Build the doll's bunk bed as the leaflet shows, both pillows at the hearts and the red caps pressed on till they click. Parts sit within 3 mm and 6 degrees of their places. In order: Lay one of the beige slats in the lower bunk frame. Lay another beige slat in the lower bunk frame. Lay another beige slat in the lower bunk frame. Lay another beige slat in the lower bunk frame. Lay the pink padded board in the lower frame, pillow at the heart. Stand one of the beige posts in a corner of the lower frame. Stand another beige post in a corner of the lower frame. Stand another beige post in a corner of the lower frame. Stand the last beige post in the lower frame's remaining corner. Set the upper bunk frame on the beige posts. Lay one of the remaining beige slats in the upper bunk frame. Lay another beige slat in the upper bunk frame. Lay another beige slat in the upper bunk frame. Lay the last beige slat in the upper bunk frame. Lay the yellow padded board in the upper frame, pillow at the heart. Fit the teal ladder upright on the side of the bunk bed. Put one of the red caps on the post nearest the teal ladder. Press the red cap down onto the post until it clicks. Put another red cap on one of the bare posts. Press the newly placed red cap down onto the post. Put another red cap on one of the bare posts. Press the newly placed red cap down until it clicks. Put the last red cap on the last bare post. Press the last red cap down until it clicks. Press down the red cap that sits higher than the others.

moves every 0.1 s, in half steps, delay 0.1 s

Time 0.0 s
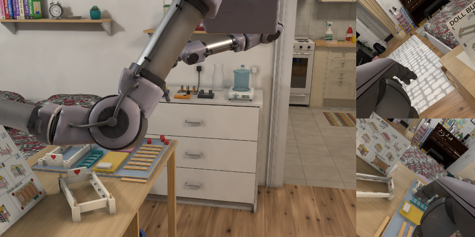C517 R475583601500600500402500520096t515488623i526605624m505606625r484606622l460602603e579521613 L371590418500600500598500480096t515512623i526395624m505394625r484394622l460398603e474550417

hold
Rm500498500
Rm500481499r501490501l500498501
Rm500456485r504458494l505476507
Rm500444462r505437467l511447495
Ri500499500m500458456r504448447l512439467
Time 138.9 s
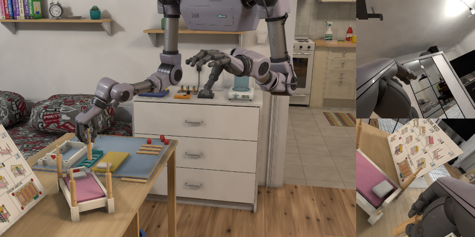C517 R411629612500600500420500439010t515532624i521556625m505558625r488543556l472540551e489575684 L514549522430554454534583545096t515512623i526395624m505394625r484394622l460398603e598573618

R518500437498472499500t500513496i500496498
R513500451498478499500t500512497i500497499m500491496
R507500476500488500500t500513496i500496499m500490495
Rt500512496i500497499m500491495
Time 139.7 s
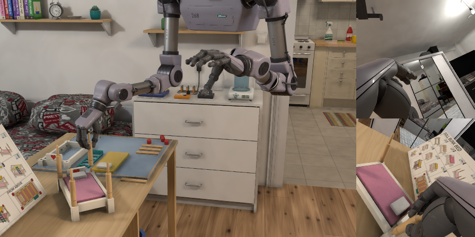C517 R415629600500600499434500425010t515532624i521557625m505558625r488543556l472540551e490575674 L514549522430554454534583545096t515512623i526395624m505394625r484394622l460398603e598573618

R498510499503500499500
R501518496
R501520496
R501520498502500501500
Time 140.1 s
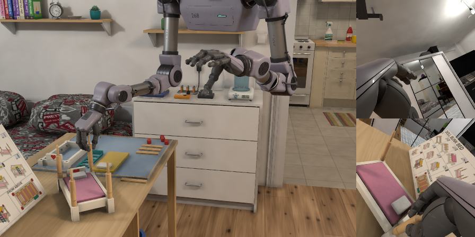C517 R415631599501600501434501425010t515532624i521557625m505558625r488543556l472540551e489575673 L514549522430554454534583545096t515512623i526395624m505394625r484394622l460398603e598573618

R499522502
R500522500
R500516500
hold
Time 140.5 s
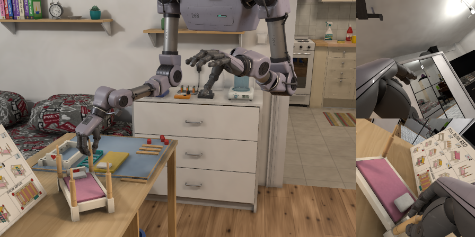C517 R415636599500600501434501425010t515532624i521557625m505558625r488543556l472540551e489575672 L514549522430554454534583545096t515512623i526395624m505394625r484394622l460398603e598573618

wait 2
Rt500506499i500498500m500495498
Rt500499500i500499500m500499500
Ri500501500m500501500
hold
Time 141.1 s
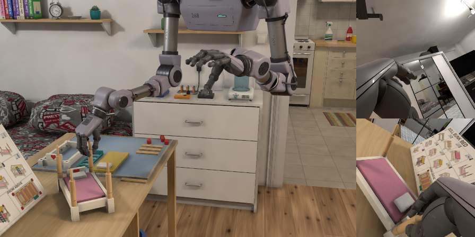C517 R415636599500600501434501425012t515530625i521557625m505558625r488543556l472540551e489575672 L514549522430554454534583545096t515512623i526395624m505394625r484394622l460398603e598573618

Rt500500499i500502500m500501500
Rt500499500i500502500m500501500
Rt500495500i501506500m500506500
Rt500492500i501510500m500512500r500498505l500499504
Rt500494500i501509500m500509500r500499505
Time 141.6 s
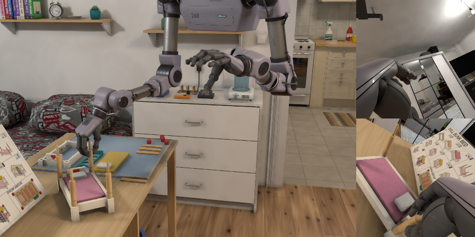C517 R415636599500600501434501425017t515529624i522560625m505561625r488543556l472540551e489575672 L514549522430554454534583545096t515512623i526395624m505394625r484394622l460398603e598573618

Rt500498500r500499505l500499504
Rr500499505l500499505
Rr500499505
Rl500499504
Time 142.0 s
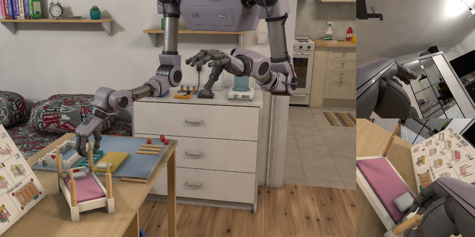C517 R415636599500600501434501425031t515524624i522569625m505570625r489540563l473538557e489575672 L514549522430554454534583545096t515512623i526395624m505394625r484394622l460398603e598573618

hold
hold
R500482500
R497460501
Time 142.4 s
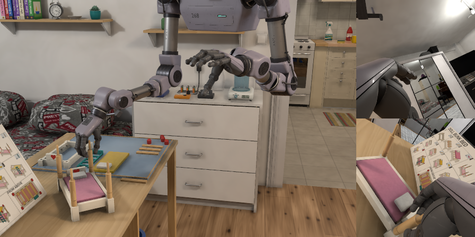C517 R415635599500600501434501425030t515524624i522569625m505570625r489540566l473537560e489575672 L514549522430554454534583545096t515512623i526395624m505394625r484394622l460398603e598573618

R497440501
R500432500
R500436500
R500450500
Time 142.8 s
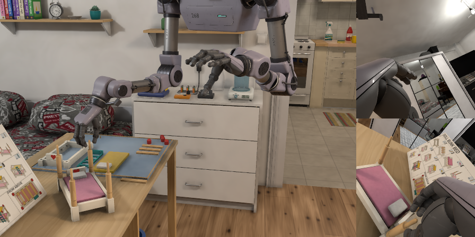C517 R415622599500600501434501425030t515524624i522569625m505570625r489540566l473537560e490575672 L514549522430554454534583545096t515512623i526395624m505394625r484394622l460398603e598573618

R500472500
hold
hold
hold
Ri500501500
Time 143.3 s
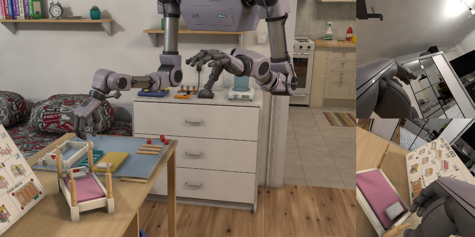C517 R415618599500600501434501425031t515524624i522569625m505570625r489540566l473537560e490575672 L514549522430554454534583545096t515512623i526395624m505394625r484394622l460398603e598573618

Rt500497501i500506502m500502501r500499501
Rt500486502i502517503m500511502r500498514l500498505
Rt500473501i502525501m500522502r500507537l500501526
Rt500469498i503529497m500528500r497544553l496525546
Rt500477496m500522499r495561542l489555541
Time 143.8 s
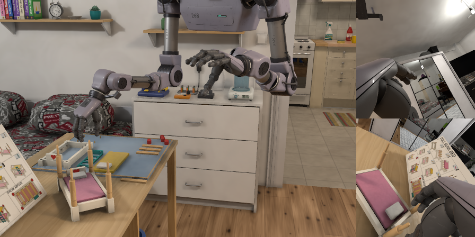C517 R415618599500600501434501425078t515500626i525595627m505590628r489547604l473538587e490575672 L514549522430554454534583545096t515512623i526395624m505394625r484394622l460398603e598573618

Rm500516498r496553519l488559519
Rr497530501
Ri500501500m500505499r499513498l497516495
Rl498508496
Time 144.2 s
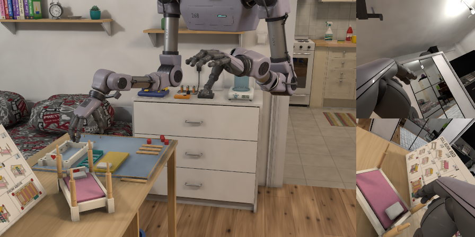C517 R415618599500600501434501425096t515488623i526605624m505605626r484602623l462596606e490575672 L514549522430554454534583545096t515512623i526395624m505394625r484394622l460398603e598573618

R496500507500502500500t500509502i499494501m500498500r500499499l501497501
R488500526500512500500t500512502i499490501m500494500r501494500l501493503
R479500549501522503500t500514502i499489501m500491500r501490500
R471500569499530504500t500513500i499490500m500490500r501490500l501495502
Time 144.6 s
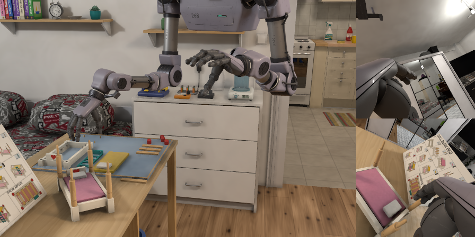C517 R413618604500600502428501430084t515499625i525596626m505601625r485599622l462593608e489575676 L514549522430554454534583545096t515512623i526395624m505394625r484394622l460398603e598573618

R466502580498534503500t500511500i499490500m500489500r501489500l501494502
R462508585498538503500t500510500i499490500m500489500r501489500l502492501
R462514585498538506500t500510500i499490500m500489500r501489500l502490501
R462524585499538504500t500510500i499489500m500489500r501489500l502490500
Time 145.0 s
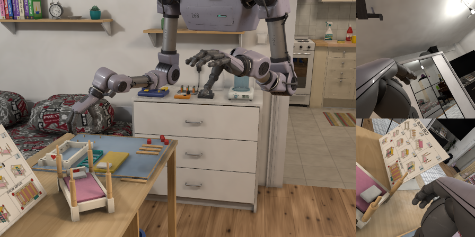C517 R405620621497600500413497451058t515512625i524583626m505587625r486585622l464583610e486574690 L514549522430554454534583545096t515512623i526395624m505394625r484394622l460398603e598573618

R463534584499536504500t500509500i499489500m500489500r501489500l502490500
R462544583499536504500t500502500i500496500m500489500r500495500l501496500
R465552578499534504500t500502500i500496500m500495500r500495500l501497500
R466560576499534504500t500499500m500500499r500497500
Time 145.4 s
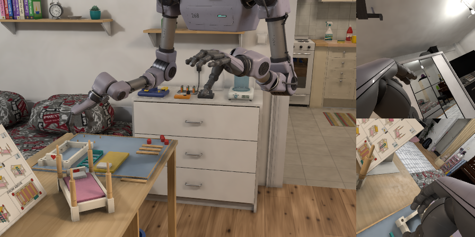C517 R398627636495600501404495472041t515519625i523575626m505575626r487576622l466575610e483572699 L514549522430554454534583545096t515512623i526395624m505394625r484394622l460398603e598573618

R470564571498532506500t501508498i499494499m500499499
R472568568499530504500t500501500i500499500m500498500l500499500
R473572566499530504500t500504499i500498499m500499500
R471570562499528504500t500498500i500502500m500499500
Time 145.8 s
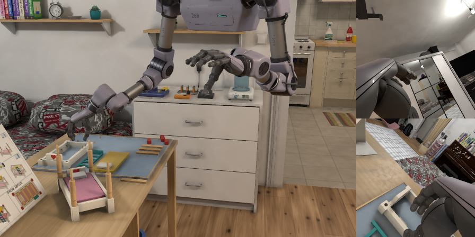C517 R390642653492600501400492497035t515522624i523571625m505574625r487573622l466574609e478570703 L514549522430554454534583545096t515512623i526395624m505394625r484394622l460398603e598573618

R475562555499526504500t500499500i500502500m500499500
R480552544499522502500
R487538534499516502500
R493520517
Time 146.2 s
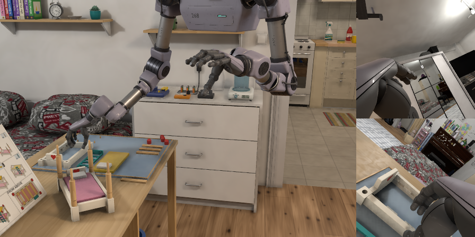C517 R386653662491600502401490513037t515521624i523573625m505573625r487573622l466574609e474571700 L514549522430554454534583545096t515512623i526395624m505394625r484394622l460398603e598573618

hold
R500500500
hold
R499506502
R498524499
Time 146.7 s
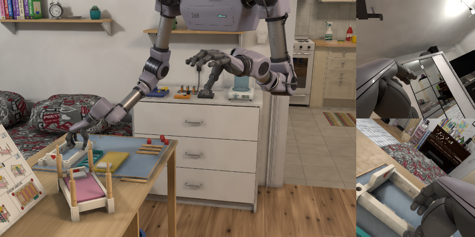C517 R385654663490599502401490513037t515521624i523573625m505573625r487573622l466574609e474571700 L514549522430554454534583545096t515512623i526395624m505394625r484394622l460398603e598573618

R499538497501500503500
R499540497
R502532501500500500500
R501518503
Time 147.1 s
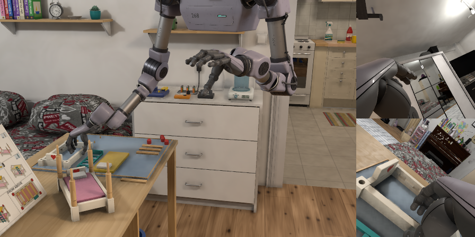C517 R385661663489599502402489513037t515521624i523573625m505573625r487573622l466574609e472571694 L514549522430554454534583545096t515512623i526395624m505394625r484394622l460398603e598573618

hold
R500500500
hold
Rt500501500i500498500m500498500r500497500l500498500
Rt500504500i500495500m500496500r500494500l501496500
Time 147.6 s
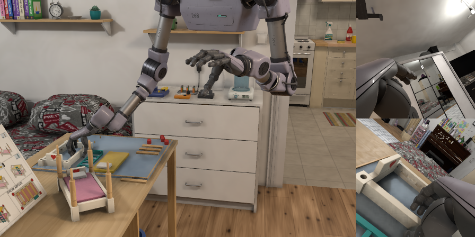C517 R385662663490599502401489513037t515521624i523573625m505573625r487573622l466574609e472571694 L514549522430554454534583545096t515512623i526395624m505394625r484394622l460398603e598573618

Rm500495500l501496500
Rt500504500i500495500m500496500r501494500l501495500
Rt500503500i500495500m500495500r501494500l501495500
Rt500503500i500495500m500495500r501494500l501495500
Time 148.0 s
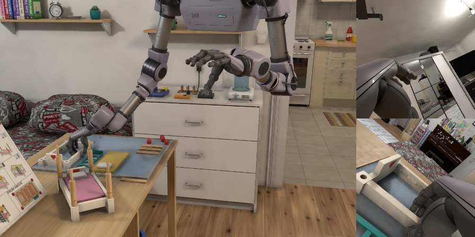C517 R385662663490599502401489513027t515525624i522567625m505568625r488566622l467569610e472571694 L514549522430554454534583545096t515512623i526395624m505394625r484394622l460398603e598573618

Rt500503500i500495500m500495500r501494500l501495500
Rt500503500i500500499m500495500r501494500l501494500
Rt500503500i500501500m500495500r501494500l501494500
Rt500501500i500498500m500499500r500498500
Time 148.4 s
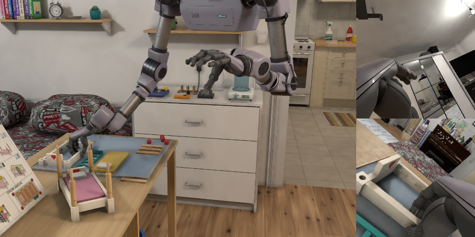C517 R385662663489599502401489513020t515528624i522564625m505562625r488559622l469562610e472571694 L514549522430554454534583545096t515512623i526395624m505394625r484394622l460398603e598573618

Rt501516495i499490498m500497498r500497499
Rt503530488i499483494m500493496r500498499
Rt504537483i498480492m500490495r500496498
Rr500495498
Rt504535484i498480492m500489495r501493497l500498500
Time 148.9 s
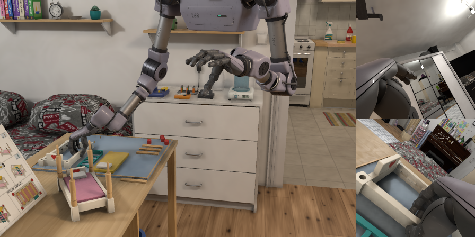C517 R385662663490599502401489513016t515531623i522562625m505561625r488558622l470559609e472571694 L514549522430554454534583545096t515512623i526395624m505394625r484394622l460398603e598573618

Rt503527490i499484495m500491497r500494498
Rt503525491i499485495m500492497r500495498
R500496500
R500482500
R499466502501498498500
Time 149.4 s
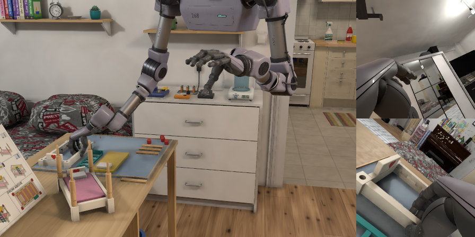C517 R386661663490599502401489513016t515530624i522562626m505562625r488557621l470557609e473571695 L514549522430554454534583545096t515512623i526395624m505394625r484394622l460398603e598573618

R499454509505490496500
R499450516509482489500
R502452523513476484500t503528489i499483494m500491496r500497499
R501454524514472483500t504532486i498481492m500490495
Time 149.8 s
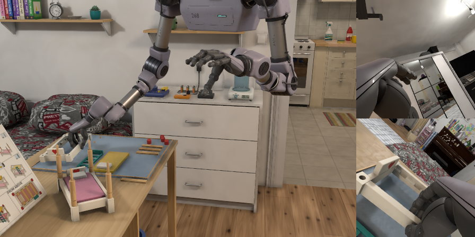C517 R386653665494600506400494505016t515530624i522562626m505562625r488557621l470557609e474570702 L514549522430554454534583545096t515512623i526395624m505394625r484394622l460398603e598573618

R501456527515468481500t504535484i498479491m500488495r500496499
R503456528516468479500
R503456528518468481500t504535484
R504456527518468481500r500495498
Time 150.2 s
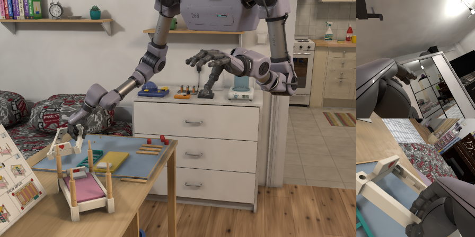C517 R387644672505598517402508483016t515531624i522562626m505562626r488557622l470557609e470565713 L514549522430554454534583545096t515512623i526395624m505394625r484394622l460398603e598573618

R502458526515468481500
R501456527515468481500
R501458527516468479500
R504458527516468479500
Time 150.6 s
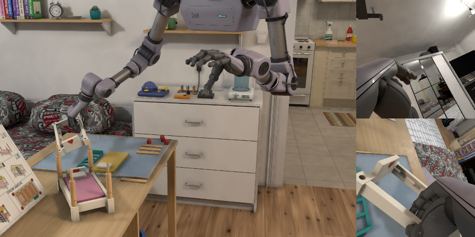C517 R388634678514594532412526461016t515531624i522562626m505562626r488557622l470557609e461556724 L514549522430554454534583545096t515512623i526395624m505394625r484394622l460398603e598573618

R504456527516468479500
R503456528515468481500
R503458528515468481500
R504460527515468481500
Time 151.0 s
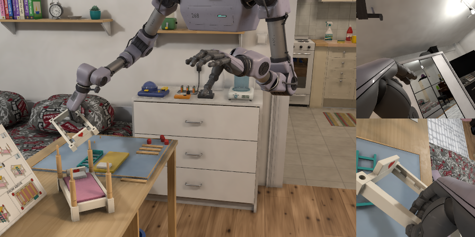C517 R389626683517588544425540447016t515531624i522562626m505562626r488557622l470557609e455548729 L514549522430554454534583545096t515512623i526395624m505394625r484394622l460398603e598573618

R503462524515468481500
R504466522512468482500
R506468521511468481500
R508472517508466481500
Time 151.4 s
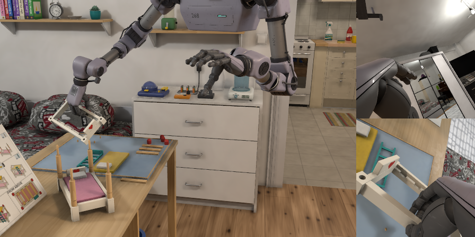C517 R390619689516581557446555436016t515531624i522562626m505562626r488557622l470557609e447538734 L514549522430554454534583545096t515512623i526395624m505394625r484394622l460398603e598573618

R507476514505466482500
R508478513505466482500
R508480510502466482500
R508484506501464481500
